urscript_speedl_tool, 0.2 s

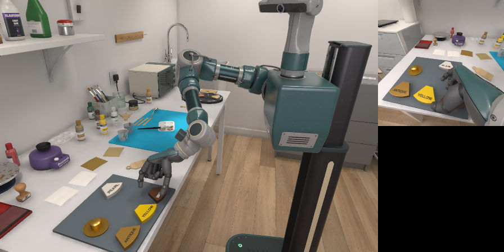R -110 485 618, -26 82 -51, -89 -1 45, 42, tips 15 8 125, 15 86 126, 6 44 74, -10 40 66, -21 39 60. Base. Camera 554, 0 41 91, 100 -1 0

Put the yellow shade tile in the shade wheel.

speedl(in_tool([0.016, 0.000, 0.045, 0.00, 0.00, 0.00]), a=5)
rq_move(131)
set_thumb([0.000, 0.000, 0.000])
set_index([0.000, 0.000, 0.000])
set_middle([0.000, 0.000, 0.000])
set_ring([0.000, 0.000, 0.000])
set_little([0.000, 0.000, 0.000])
set_base([0.000, 0.002, 0.00])
